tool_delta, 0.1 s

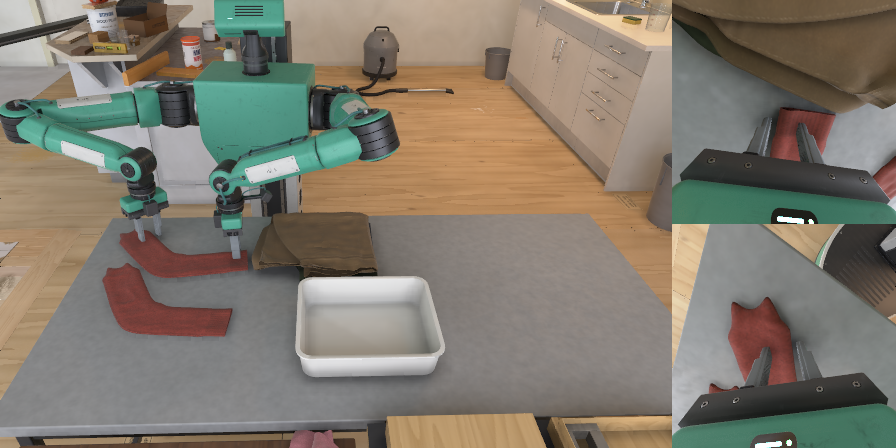R -505 798 1156, -3 100 -4, 72 5 69, 37. L -255 796 1083, 1 100 -5, 16 -5 -99, 37. Base. Camera 815, 0 55 83, 100 -1 0

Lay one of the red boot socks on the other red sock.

R500500502 L500500503 B500500500
